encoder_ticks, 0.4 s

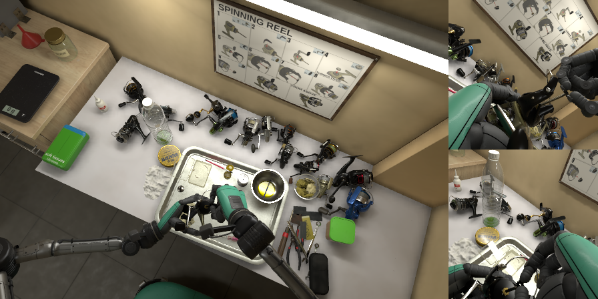R joints 101 44 -82 107 83 -54 52, 528 3 239, -14 40 -91, 92 38 2, 0, tips 17 35 107, 19 55 108, 7 44 65, -10 42 57, -22 41 52. L joints 64 61 -86 123 127 26 24, 497 15 173, 20 -98 -5, -98 -20 -1, 75, tips 15 -1 125, 23 -94 125, 5 -88 125, -10 -43 54, -22 -42 50. Torso joints 200. Base. Camera 399 -78 1039, 34 12 -93, 35 -94 0
3200,2550,1110,3267,2987,1434,2639,0,17,35,107,19,55,108,7,44,65,-10,42,57,-22,41,52,2780,2739,1070,3448,3493,2343,2320,75,15,-1,125,23,-94,125,5,-88,125,-10,-43,54,-22,-42,50,200,0,0,2048

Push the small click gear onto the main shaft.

3198,2550,1108,3271,2975,1438,2651,0,18,40,105,19,51,106,7,44,65,-10,43,57,-21,41,52,2781,2739,1070,3448,3493,2343,2318,60,19,-39,122,21,-64,124,5,-80,125,-10,-43,56,-21,-42,51,200,0,0,2048
